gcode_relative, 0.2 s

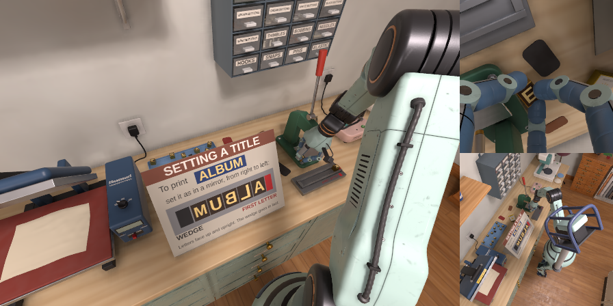R 398 -288 979, 20 20 -96, 73 62 28, 12, tips 0 -18 147, 5 3 141, -15 10 146. Base. Head -25 47. Camera 40 177 1569, 61 -29 -74, -42 -91 0

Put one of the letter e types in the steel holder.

G91 G1 X-35.9 Y-43.9 Z-8.2 A4.6 B3.4 C-3.3 S0.0
